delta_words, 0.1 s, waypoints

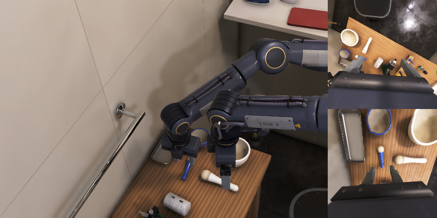R -67 1168 799, 3 100 6, 93 0 -37, 43. L 52 985 649, 0 100 0, -9 0 -100, 110. Base. Camera 1256, -8 75 65, 99 11 0

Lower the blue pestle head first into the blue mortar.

R left 1 down 19 L right 1 away 1 tipaway 0 B500500500
